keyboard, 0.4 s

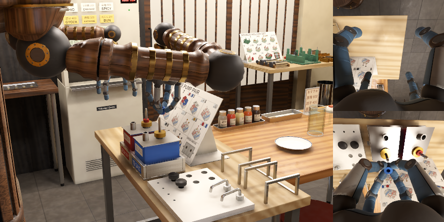R -25 406 1394, -6 99 13, 35 -10 93, 17, tips 0 -19 178, 18 0 177, 0 18 178, -19 0 178. L -255 445 1819, 1 100 -1, -93 1 36, 176, tips 0 98 179, 97 0 179, 0 -98 179, -98 0 179. Base. Camera 639, -1 29 96, 100 2 0

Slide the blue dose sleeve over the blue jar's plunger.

R> a6 f7 s3 x15
